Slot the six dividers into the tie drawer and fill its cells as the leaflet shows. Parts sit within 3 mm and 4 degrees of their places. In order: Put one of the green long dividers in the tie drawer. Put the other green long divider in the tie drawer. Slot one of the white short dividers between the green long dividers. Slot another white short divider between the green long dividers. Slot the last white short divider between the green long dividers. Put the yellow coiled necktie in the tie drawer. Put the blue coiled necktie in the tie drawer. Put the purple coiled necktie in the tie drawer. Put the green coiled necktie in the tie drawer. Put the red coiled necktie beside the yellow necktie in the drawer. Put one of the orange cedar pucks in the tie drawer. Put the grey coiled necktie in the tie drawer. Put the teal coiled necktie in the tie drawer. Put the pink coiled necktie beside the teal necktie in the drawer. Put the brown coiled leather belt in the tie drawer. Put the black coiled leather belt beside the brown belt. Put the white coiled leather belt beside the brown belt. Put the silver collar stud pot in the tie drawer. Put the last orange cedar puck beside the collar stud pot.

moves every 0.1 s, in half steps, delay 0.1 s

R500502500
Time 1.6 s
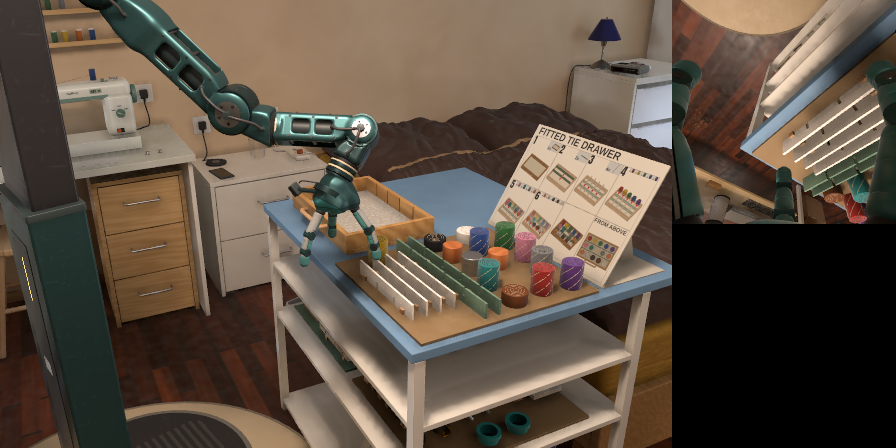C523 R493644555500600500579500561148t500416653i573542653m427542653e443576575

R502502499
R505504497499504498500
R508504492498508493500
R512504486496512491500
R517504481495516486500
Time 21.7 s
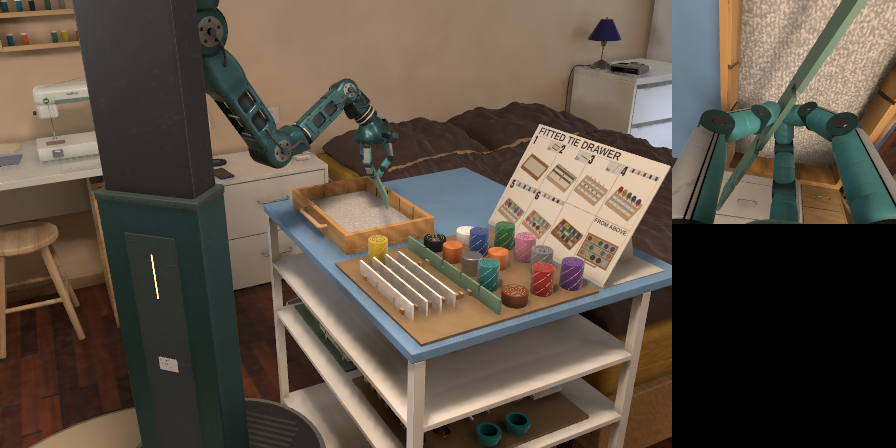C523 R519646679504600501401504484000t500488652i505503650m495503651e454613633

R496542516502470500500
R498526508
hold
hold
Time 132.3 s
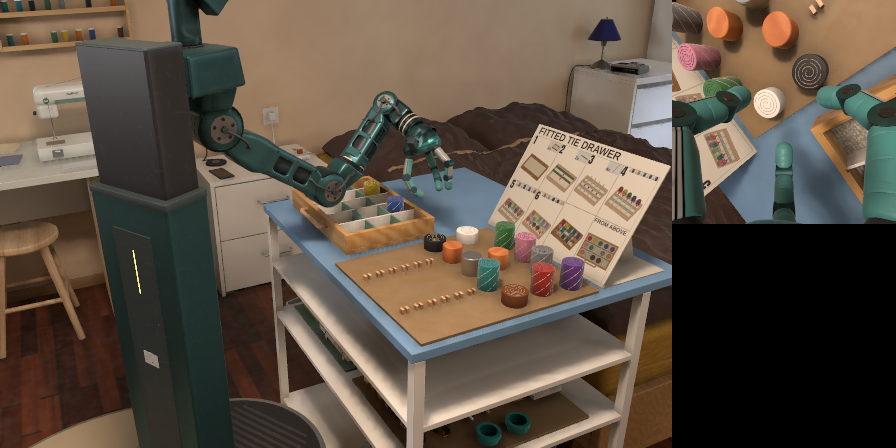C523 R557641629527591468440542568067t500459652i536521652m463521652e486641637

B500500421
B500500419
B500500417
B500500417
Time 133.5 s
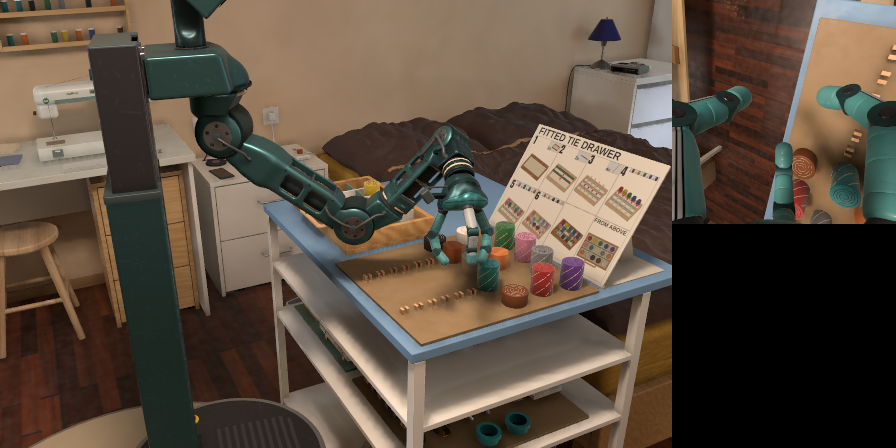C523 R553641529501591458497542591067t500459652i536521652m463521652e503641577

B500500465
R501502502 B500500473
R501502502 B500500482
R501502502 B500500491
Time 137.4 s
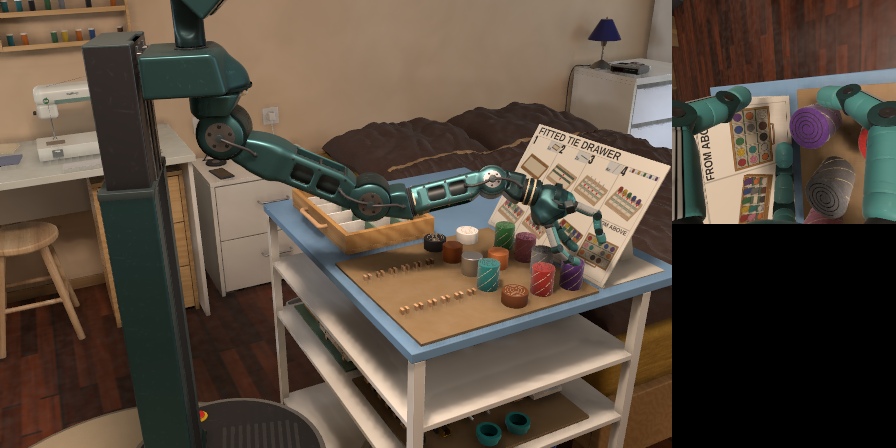C523 R625654568560578481426563522067t500459652i536521652m463521652e511629584

R499522512
R501528506
R501530502
R502524500
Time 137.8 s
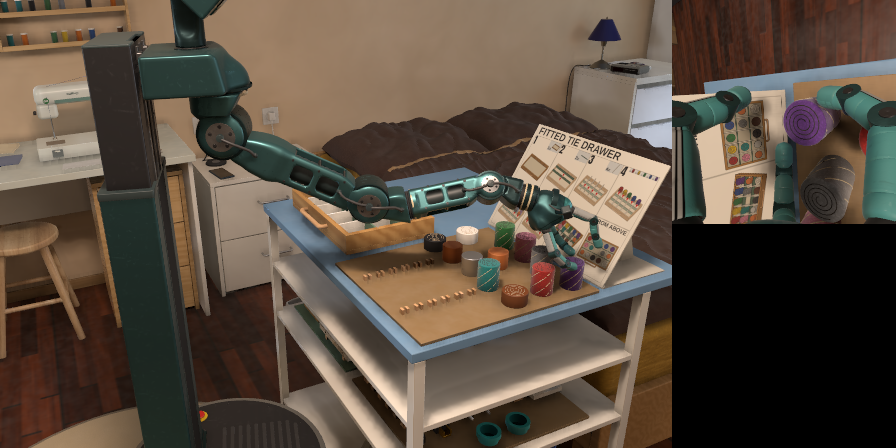C523 R625658569560578482425563522067t500459652i536521652m463521652e511630585

R500516500
hold
hold
hold
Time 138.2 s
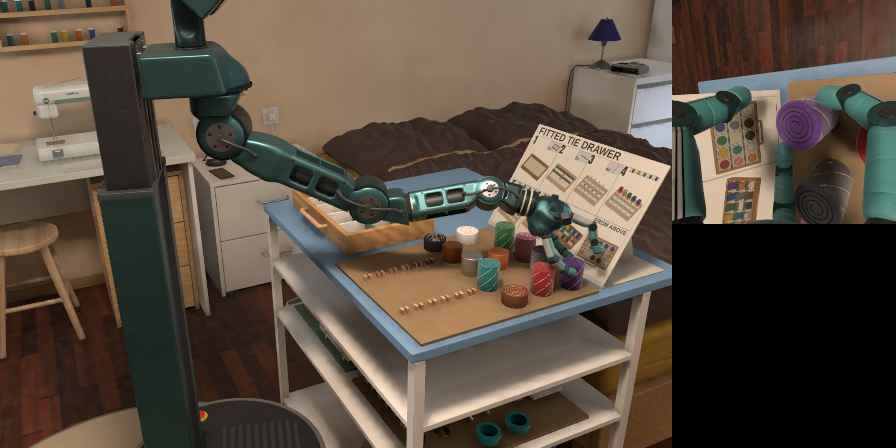C523 R625661569560578482425563522067t500459652i536521652m463521652e511630585

hold
R504504501t500506500i495497500m505497500
R506504501502500499500t500511500i491495500m509495500
Rt500507500i494496500m507496500
R502502500500500500500t500504499i494497499m506497499
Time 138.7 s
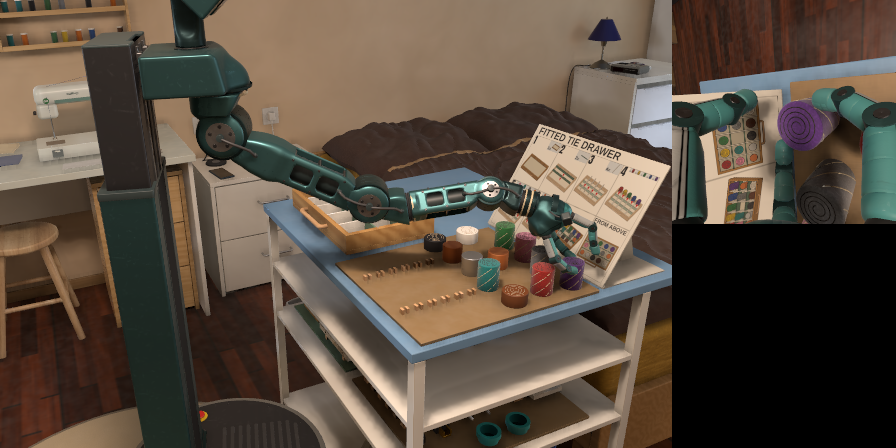C523 R625661570561578483426563522054t500466653i531518652m469518652e511630585

R502504500t500506497i489494496m511494496
Rt500512496i482490493m517490493
R500502500t500511496i482490493m518490493
R500494500t500506498
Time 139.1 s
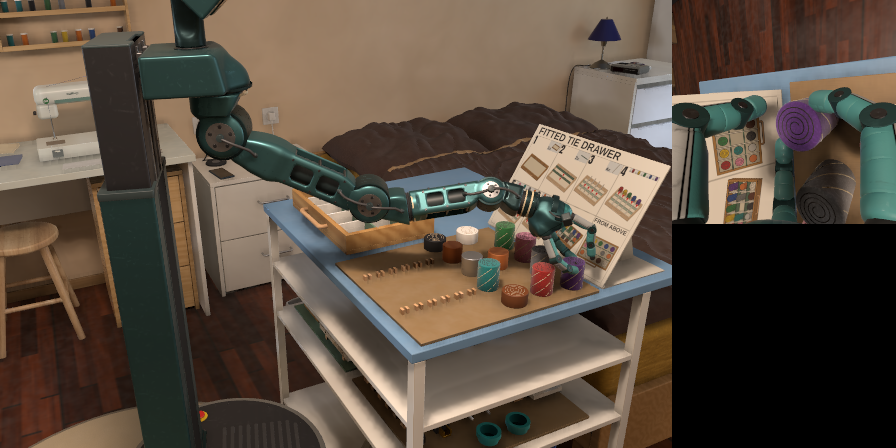C523 R625661570561578483426563522045t500476649i529517652m471517652e511630585

R500472500
R499446504
R488420518500502500500
R470408532500504500500
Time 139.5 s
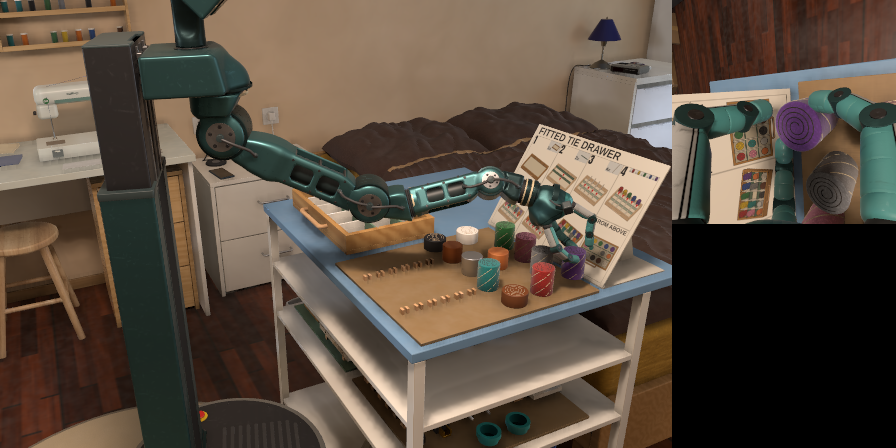C523 R625653570561578482426563522042t500479648i529517652m471517652e511630585

R447420557500506500500
R428444577500508502500
R417472589500510502500
R411492594500512502500
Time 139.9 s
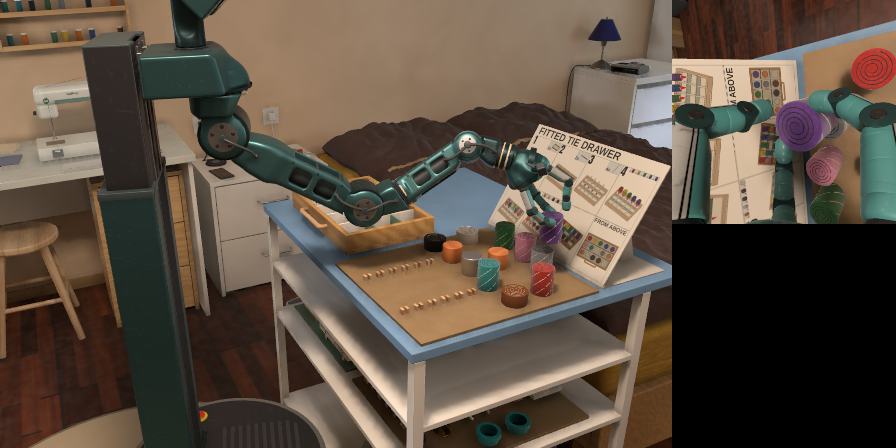C523 R612637583560577480427563526042t500479648i529517652m471517652e508635592

R409502595500514502500
R409504595500514500500
R409504595500512500500
R409504595500512502500
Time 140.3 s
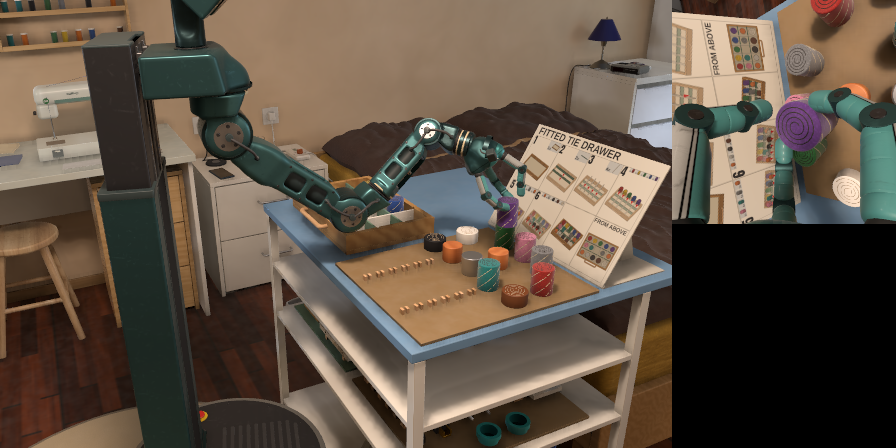C523 R592636603558577475430564532042t500479648i529517652m471517652e498644606

R409504595500512502500
R411504596500512502500
R409504595500514502500
R409504595500514502500
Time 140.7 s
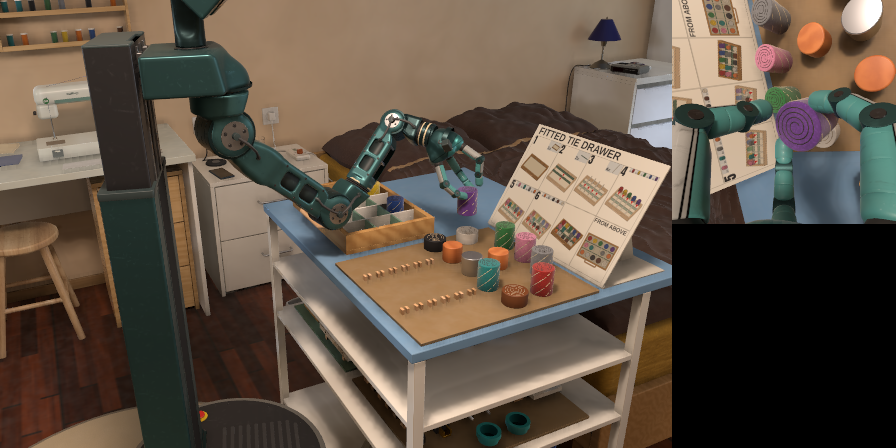C523 R573636623556577470432563538042t500479648i529517652m471517652e489648619

R411506596500512502500
R411512596500512500500
R417524587500512500500
R430536576500510500500
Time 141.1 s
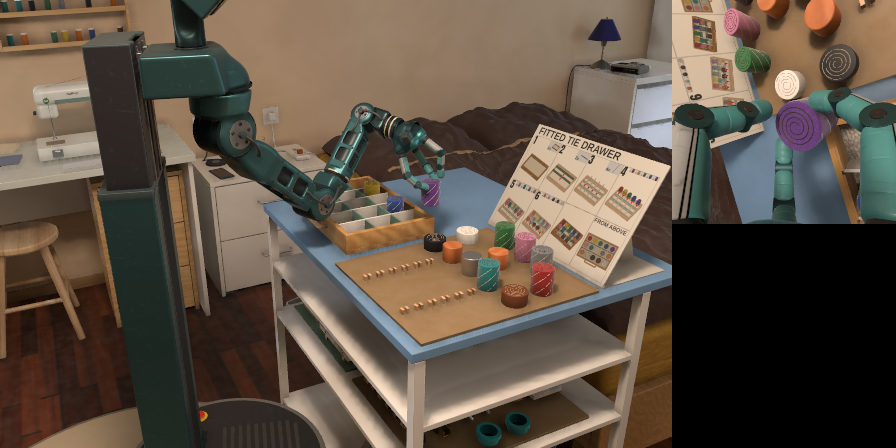C523 R553638643553577465436563544042t500479648i529517652m471517652e479648632

R453544550500506502500
R475546527500504502500
R489530510
R497512503
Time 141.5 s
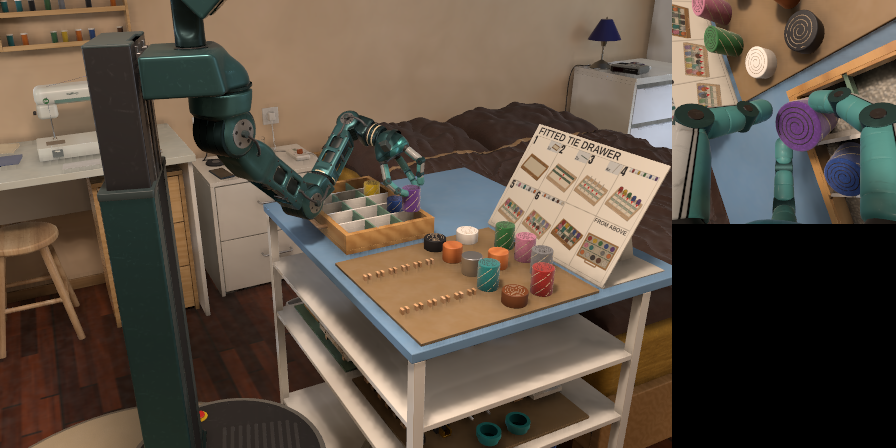C523 R544647653551577463438563546042t500479648i529517652m471517652e471649637

hold
hold
R500514498
R499528496
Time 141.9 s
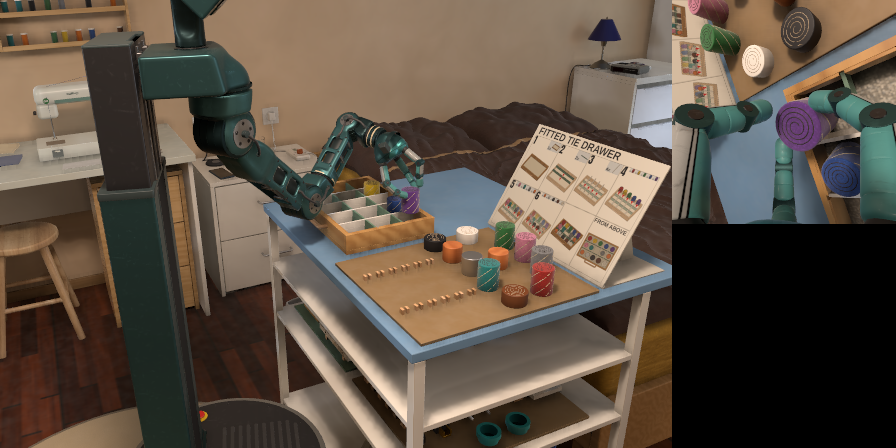C523 R544647653551578463438563546042t500479648i529517652m471517652e471649637

R497542497
R498546500502500500500
R500542500
R500534498
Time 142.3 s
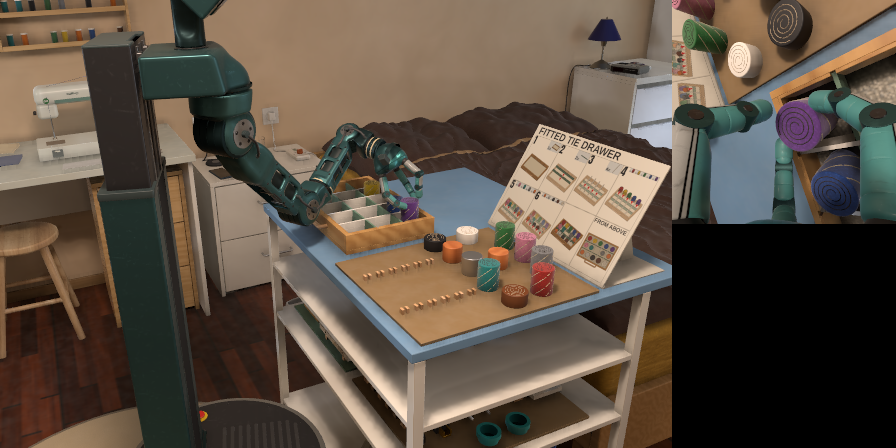C523 R544656652551578463438563547042t500479648i529517652m471517652e469652634

R500524500
R500514500
hold
R500504500
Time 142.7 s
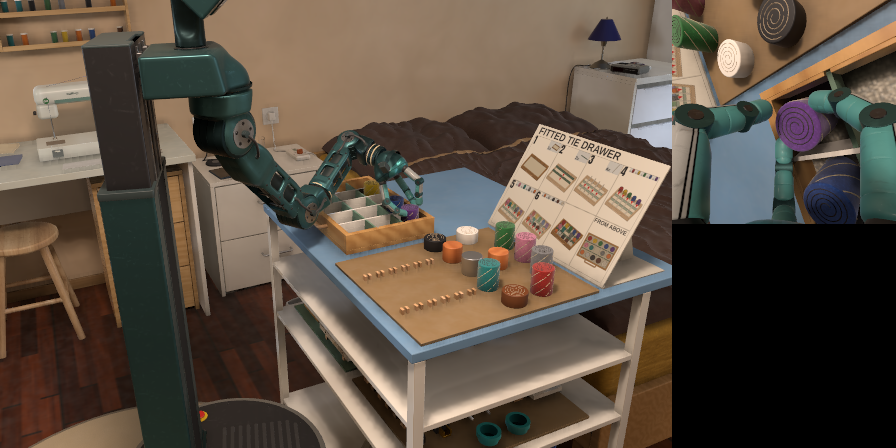C523 R544660652551578463438563547042t500479648i529517652m471517652e468654633

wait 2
Rt500498501i485491495m515492495
Rt500490503i493496498m506496498
Rt500482504i503502500m497502500
Rt500482504i507504501m493504501
Rt500489502i507504501m493504501
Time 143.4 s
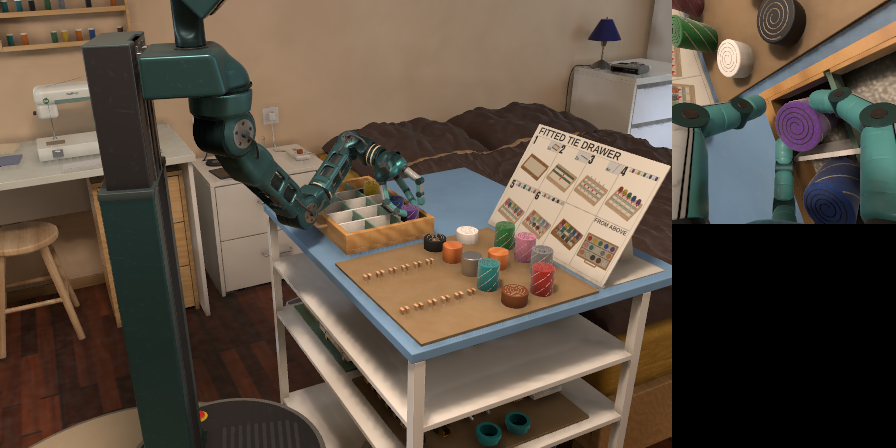C523 R544660652551578463438563547051t500470651i530517652m470518652e468654632

hold
Ri502501500m498501500
hold
R500488500m501500500
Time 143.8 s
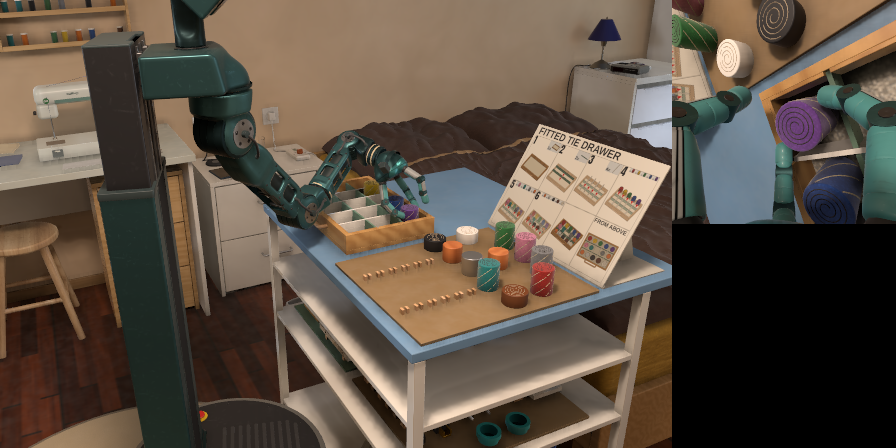C523 R544660652551578463437562547068t500459653i537521653m463521653e468654632

R502462500
R521450489501496502500
R555454470505488505500
R585468455506482508500
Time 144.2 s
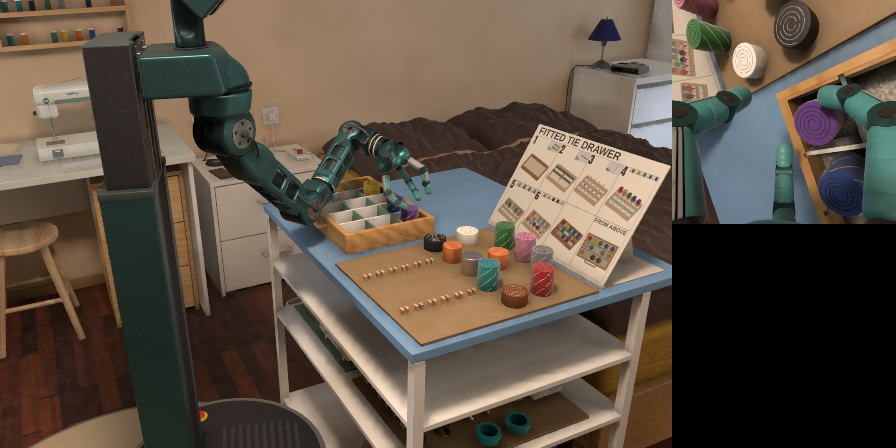C523 R547652651550579465435561546067t500459653i537521653m464521653e471652634

R601484446506478510500
R609494442506476510500
R611498442505474512500
R611500442505474512500
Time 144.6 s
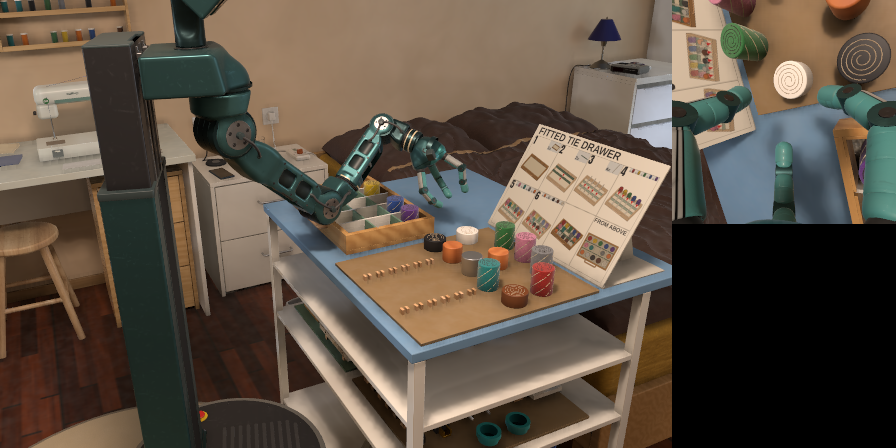C523 R569648640549584477424554537067t500459653i537521653m464521653e483648627

R611504442506476510500i499500500
R606510445506476510500
R597514449504478509500
R578520459502482507500
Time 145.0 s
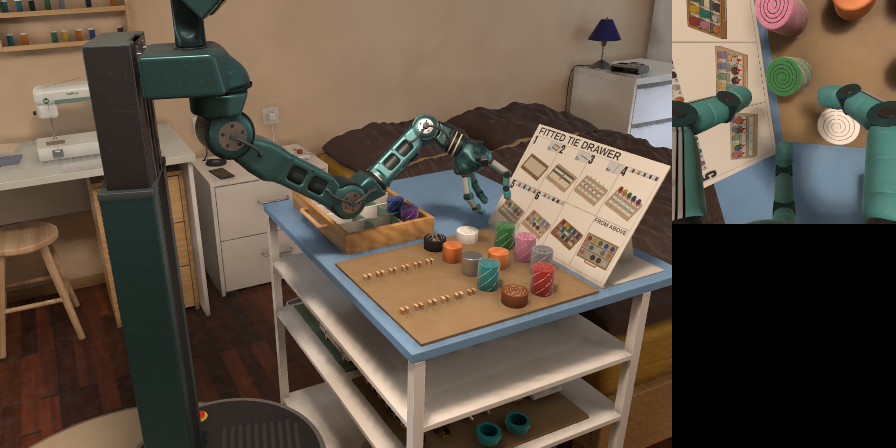C523 R592649628544589488414545524067t500459653i536521653m464521653e497640617

R554530472503488505500
R530528487501492502500
R512516495
hold
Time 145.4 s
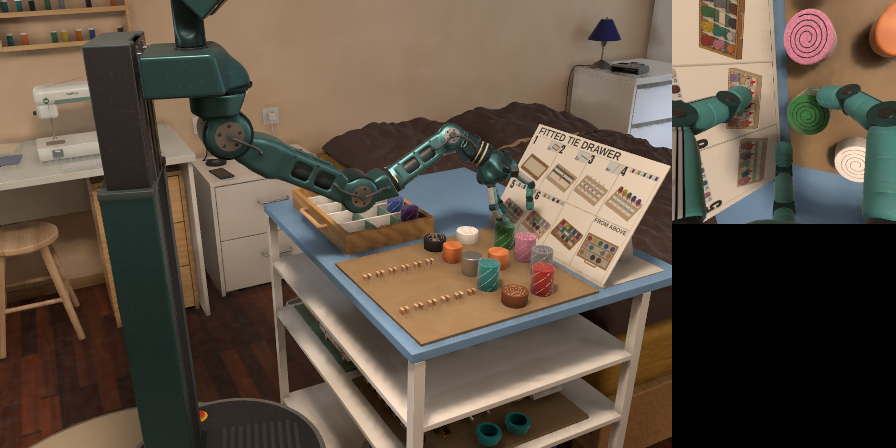C523 R602654623541591492411542517067t500459653i536521653m464521653e504634610

hold
hold
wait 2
R500504502
hold
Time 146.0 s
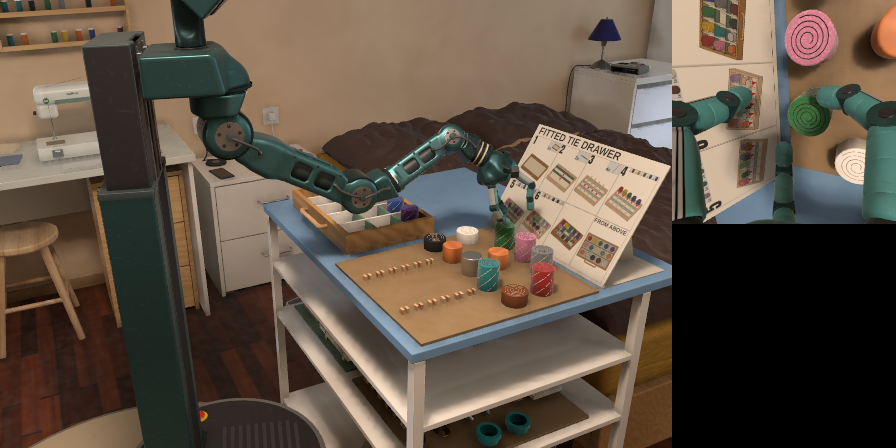C523 R602654623542591492411542517067t500459653i536521653m464521653e504635610

hold
hold
R498512500
R498524500
R499532498
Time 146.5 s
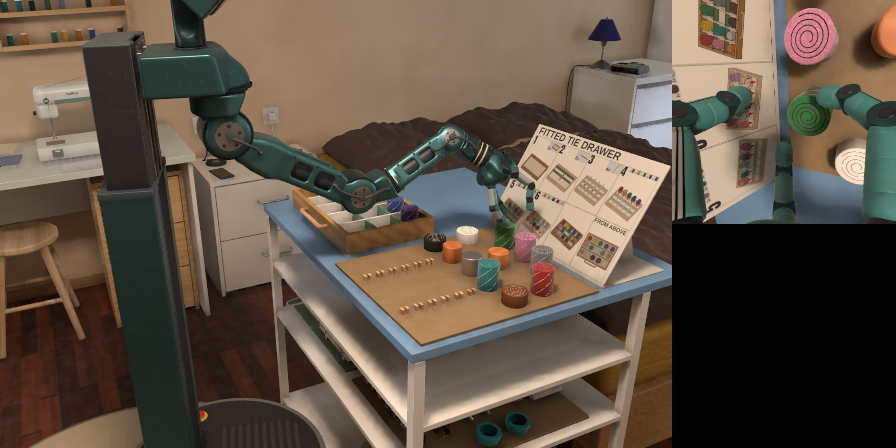C523 R602655623542591492411542517067t500459653i536521653m464521653e504635610

R500530498
R500524500
R500516500
hold
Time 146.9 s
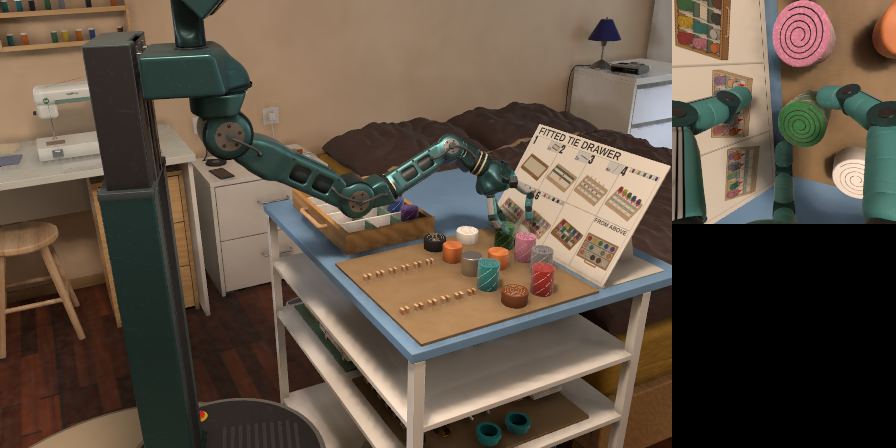C523 R602661623542591492411542517067t500459653i536521653m464521653e503637610

hold
R500502500
hold
Rt500503500i497498500m503499500
R500504500t500509500i492496500m507496500
R500506500500500502500t500502500i498499500m502499500
Rt500506498i493496498m507496498
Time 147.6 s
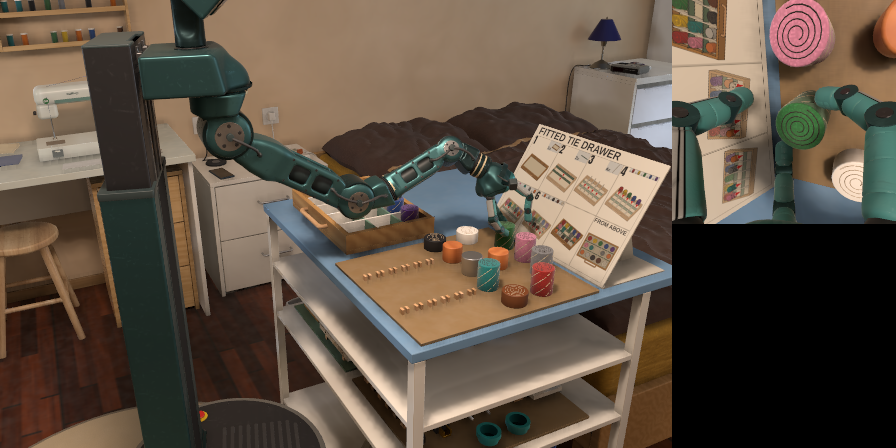C523 R602662623541591492411542517057t500464653i532518653m468519653e502637610

R500502500t500511497i486492496m514492496
Rt500517495i480488493m520488493
Rt500512496i481489493
hold
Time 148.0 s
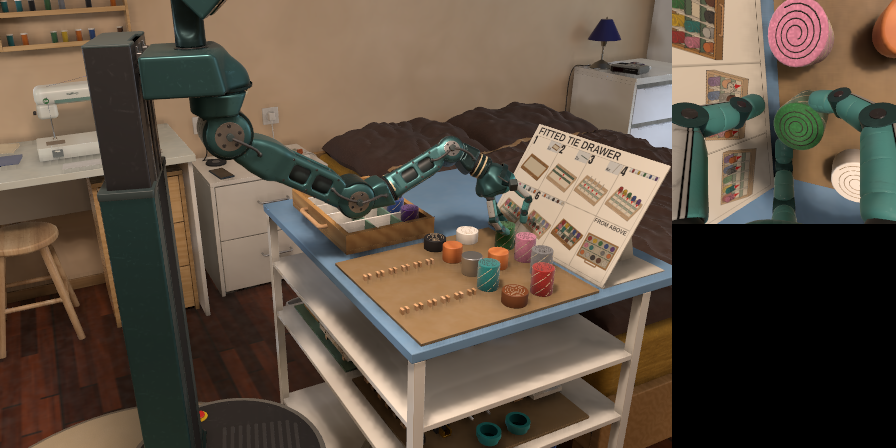C523 R602662623541591492411542517046t500475650i529517652m471517652e502637610

R500496500t500501500
R500472500
R497446503
R487422513500502500500
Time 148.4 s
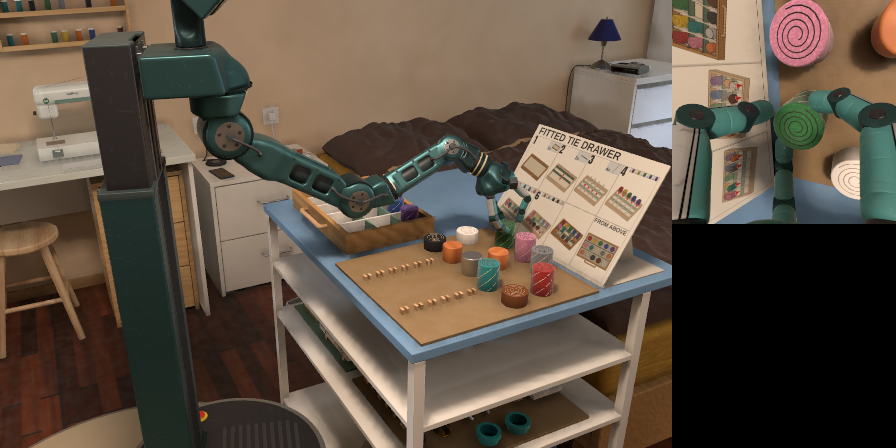C523 R602659623541591492411542517042t500480648i529517652m471517652e503637610

R471412526500504500500
R447420549500506500500i482490493
R428440567500508500500
R415468578500510500500t500499500
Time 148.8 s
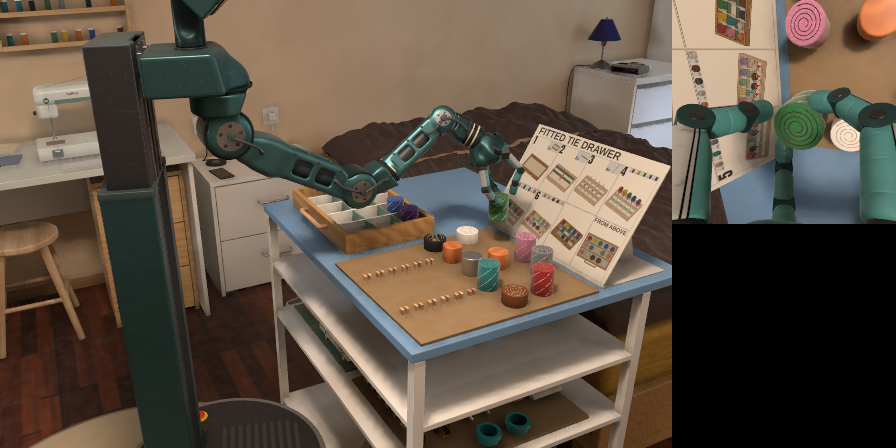C523 R595642628541591491411542520042t500480648i529517652m471517652e504633615

R408490583500510502500
R407502587500510502500
R407504587500510502500
R406504584500510502500t500501500
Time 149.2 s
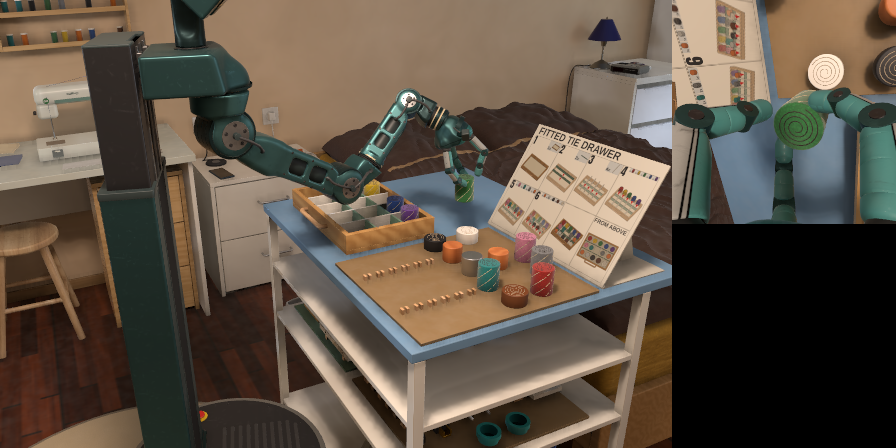C523 R576637646541591489413542526042t500479648i529517652m471517652e495635628

R406502584500510502500
R408504585500510502500
R408504585500510500500
R408506585500510500500
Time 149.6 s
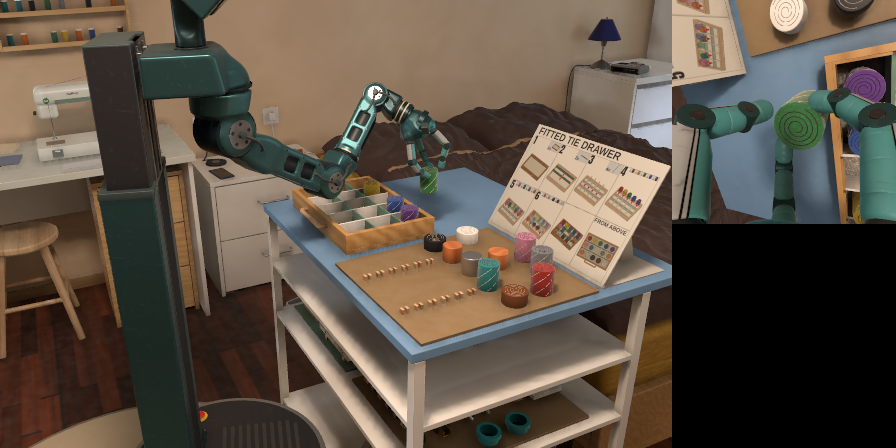C523 R556637664539591486415542532042t500480648i529517652m471517652e484636640

R410512583500510502500t500499500
R418526575500510502500
R429536563500508502500i483490493
R453544542i482490493
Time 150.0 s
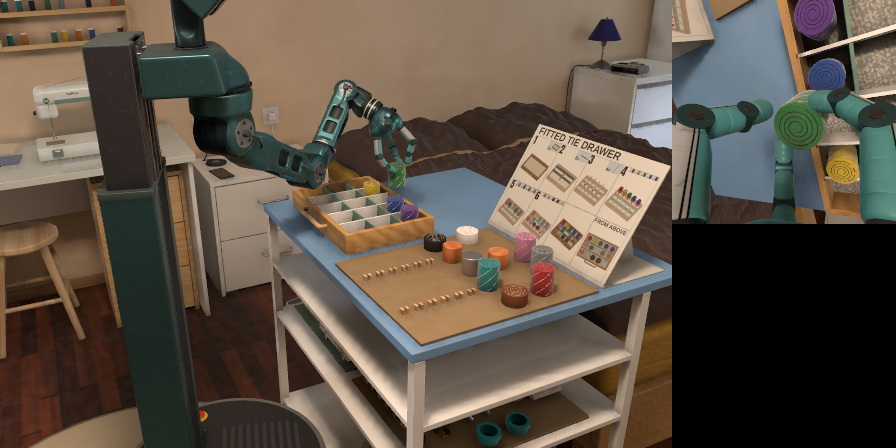C523 R536640681538591483418542538042t500480648i529517652m471517652e472633650

R476544523500502500500
R492530508t500501500
hold
R500502500
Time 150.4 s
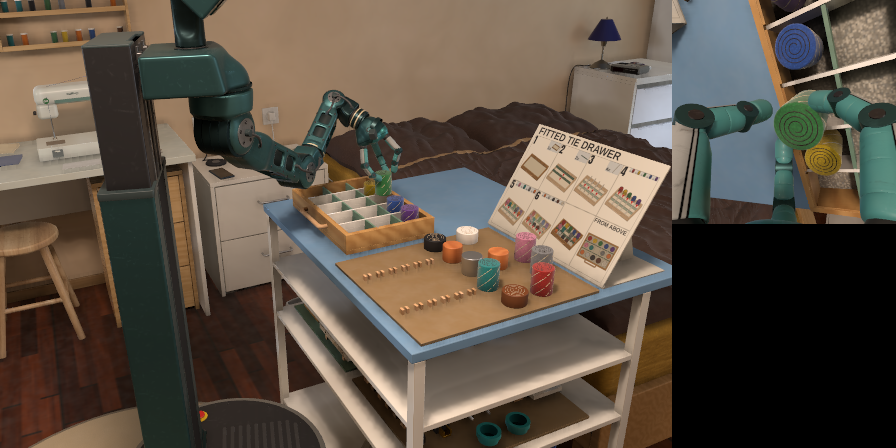C523 R530648687538591481419542540042t500480648i529517652m471517652e467634652

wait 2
Rt500499500
R500508500500500502500
R500520500i483490493
R500534498499500504500i482490493
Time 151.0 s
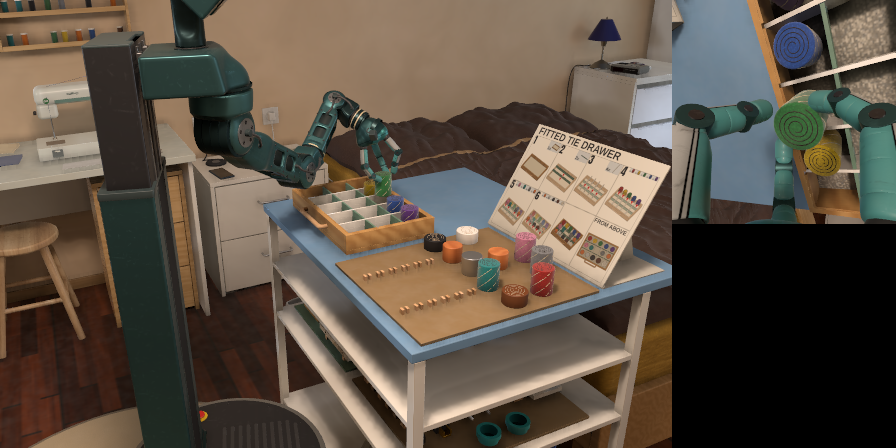C523 R529649687537591481418542540042t500479648i529517652m471517652e467635652

R500546498
R500546500t500501500
R500538502
R500528500
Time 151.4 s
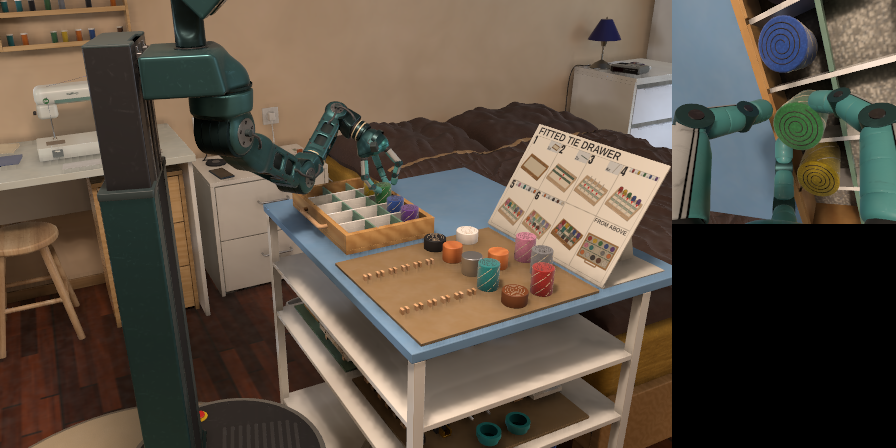C523 R529657687536591481418541540042t500480648i529517652m471517652e467637650

R500518500
R500510500
Rt500499500
hold
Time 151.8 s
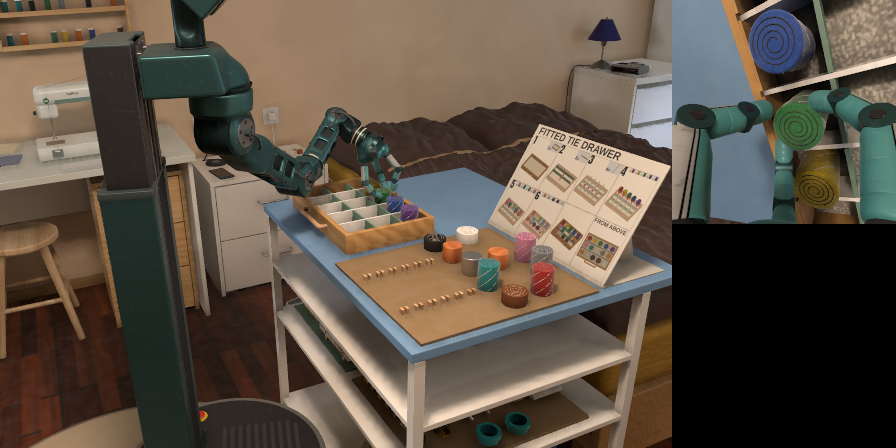C523 R529661687536591481418541540042t500479648i529517652m471517652e466639649

Ri483490493
Ri482490493
Rt500498500i484491494m516491494
Rt500491503i493496498m507496498
Rt500483504i503502500m497502500
Rt500482504i507504501m493504501
Ri507504501m493504501
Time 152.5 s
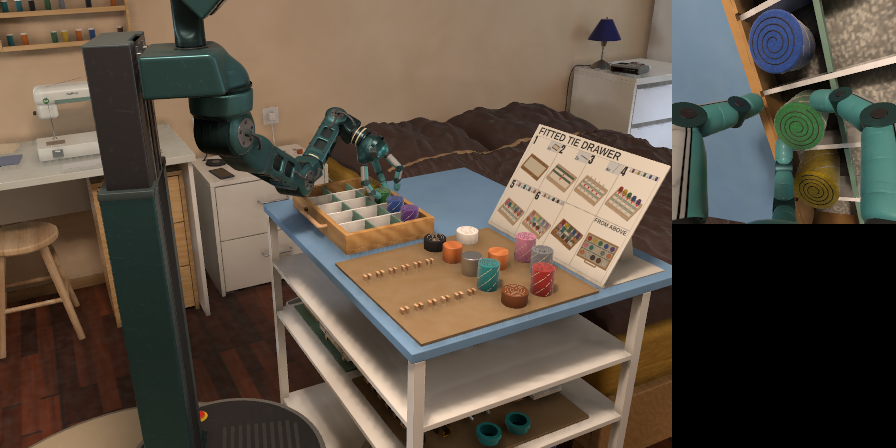C523 R529660687536591481418541540054t500467651i531518652m469518652e466639649

Ri505503500
Ri502501500m498501500
hold
R500488500
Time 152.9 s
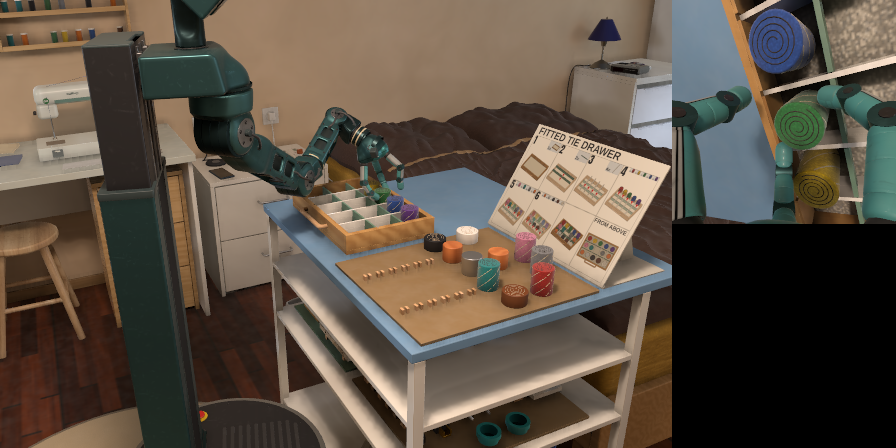C523 R529660687536591481418541540068t500459653i537521653m463521653e466639649

R500464498
R513448480
R533452448
R550466420500498500500
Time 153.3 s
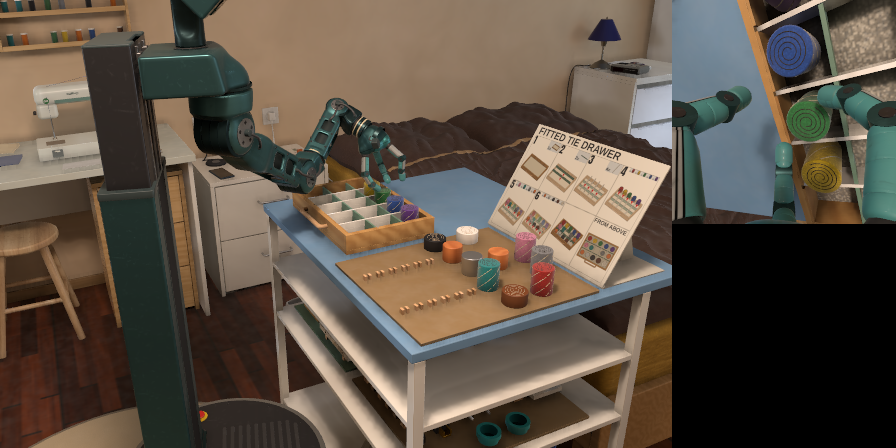C523 R531652684536591481418541540068t500459653i537521653m463521653e468637650

R561484402
R564494396500498500500
R567500395
R567502395498498500500
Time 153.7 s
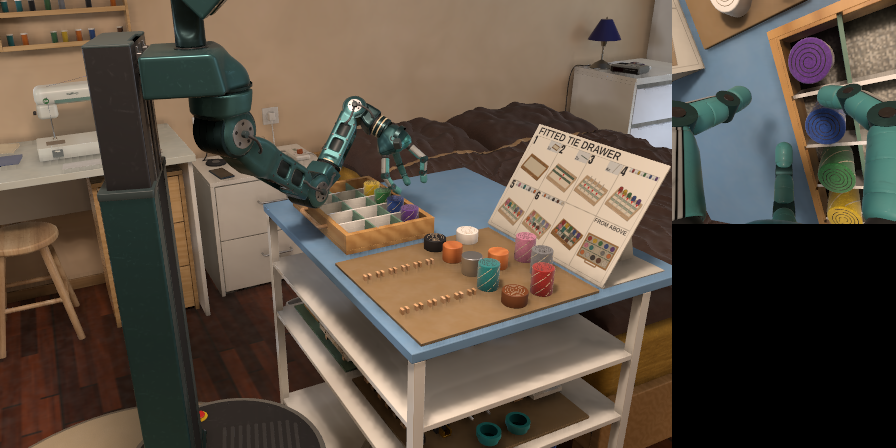C523 R544648663536592482417540539068t500459653i537521653m463521653e475643640

R567502395
R565502394500498498500
R565502394500498498500
R567502395
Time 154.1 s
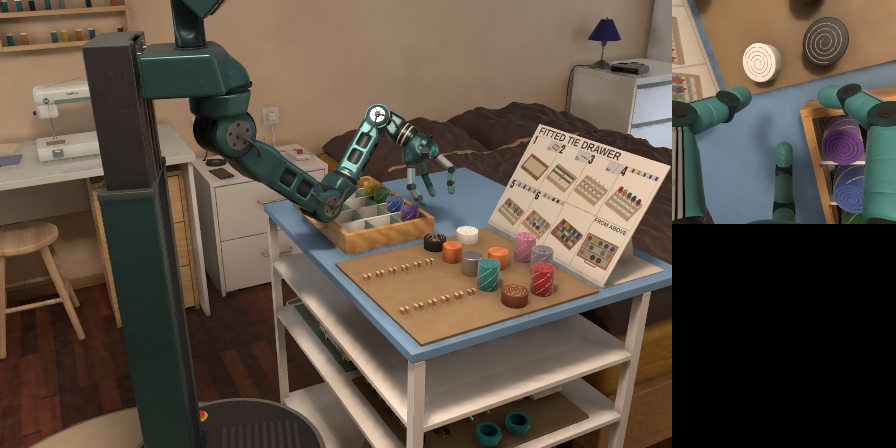C523 R559648640537591483416540537068t500459653i537521653m463521653e483647628

R567502395500498498500
R565504394
R565502394500498498500
R566500397
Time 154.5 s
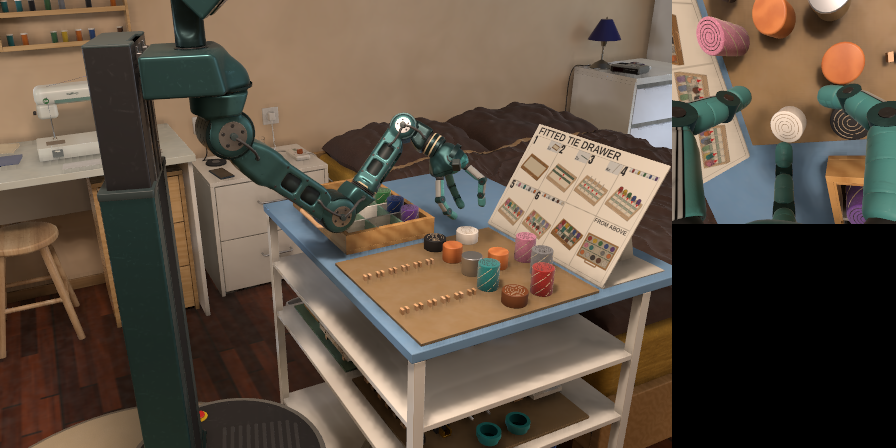C523 R573649618537591483416541536068t500459653i537521653m463521653e491648614

R566502397498498500500
R565502394498496500500
R565502394
R565502394501498496500
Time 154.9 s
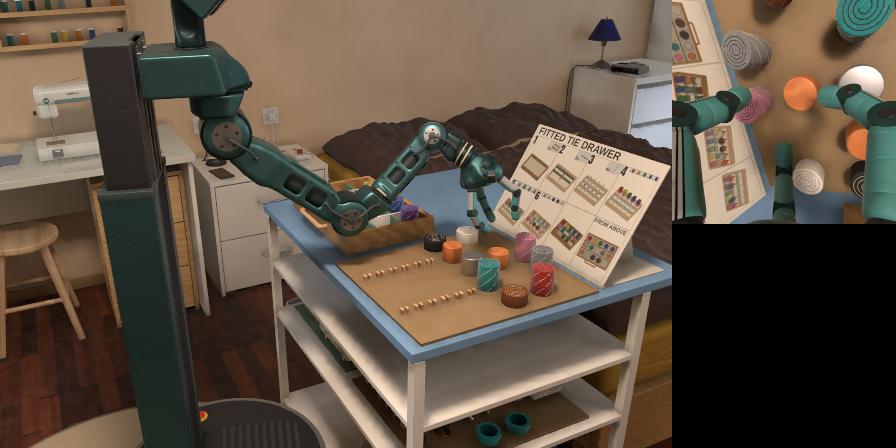C523 R588649595537591483415541534068t500459653i537521653m463521653e499645602

R566504397
R563506400500498498500
R557512409
R546520427500498498500
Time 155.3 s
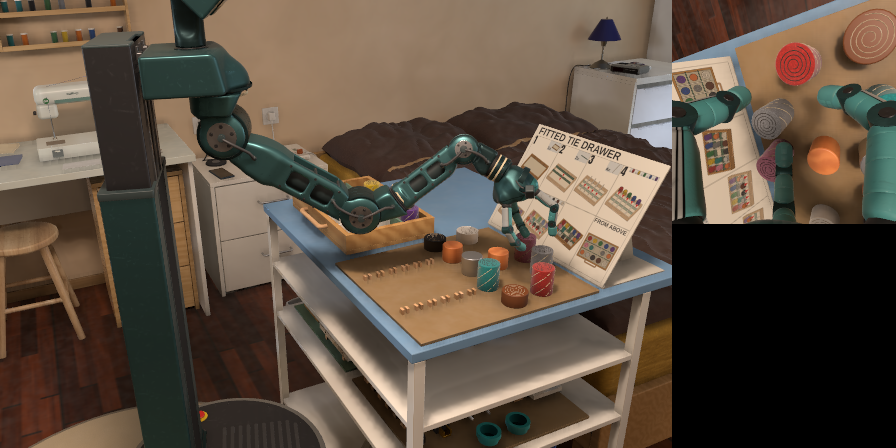C523 R602649573538591484415541534068t500459653i537521653m463521653e506638589

R533528450
R519526472
hold
hold
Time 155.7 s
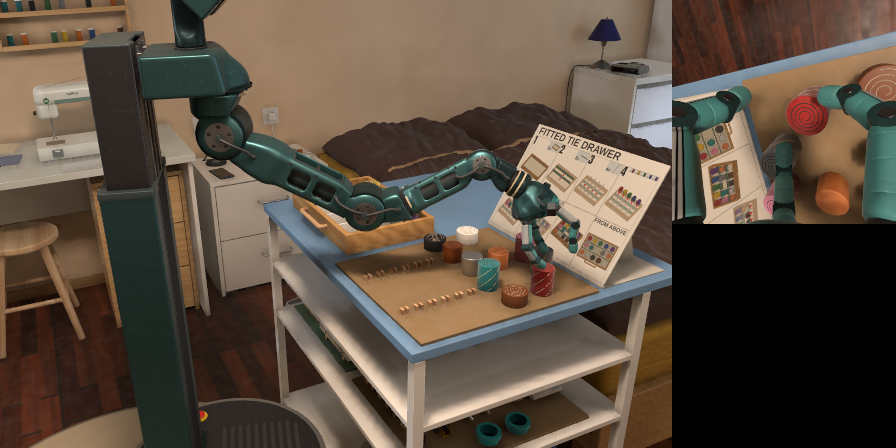C523 R608654563538591485415541533068t500459653i537521653m463521653e509633582

hold
hold
R500514502
R500526502499498498500
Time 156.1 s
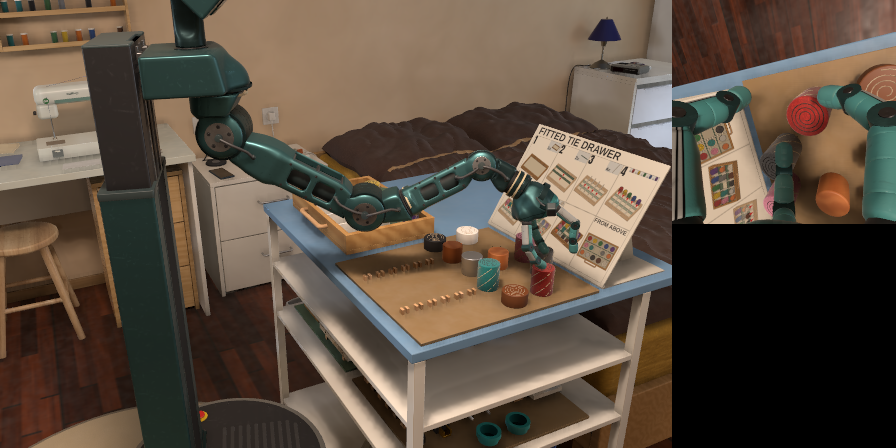C523 R608655563539591485415542533068t500459653i537521653m463521653e509634582

R500532502
R500530502
R500524500
R500516500
